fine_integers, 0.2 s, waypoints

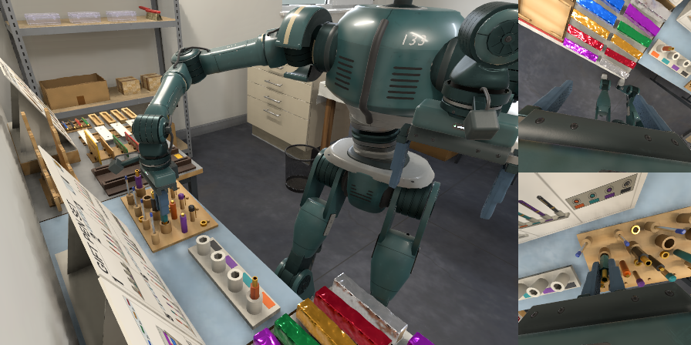R 445 -353 863, 0 0 -100, -31 -95 0, 15. L 371 200 1101, 0 0 -100, 0 -100 0, 110. Base. Camera 837 224 1355, -70 -51 -51, -60 80 2
44501,-35300,86313,31028,-4875,59,1503,37149,20016,110117,-31415,-26,-3,11000,0,0,0

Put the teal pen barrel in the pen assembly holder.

44678,-33811,90014,31030,-4872,24,3,37141,20026,110120,-31416,-25,-7,11000,-3,2,2
